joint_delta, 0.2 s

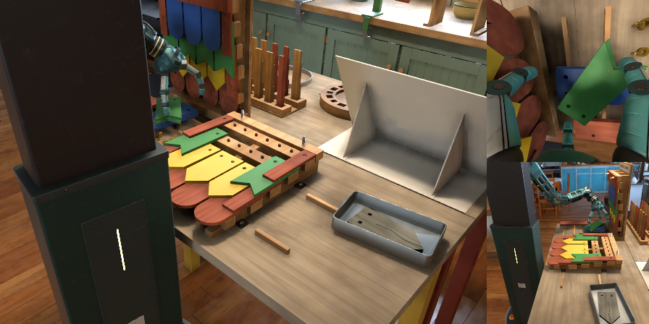R joints 46 27 72 -53 -82 -107, 322 -436 83, -14 -22 -96, 48 84 -26, 148, tips 0 -63 153, 80 46 149, -79 46 149. Torso joints 758. Base. Camera -787 204 633, 66 -53 -53, -62 -79 1

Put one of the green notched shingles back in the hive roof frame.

R499504461495520530501t500500500i501501500m499500500 B500500500
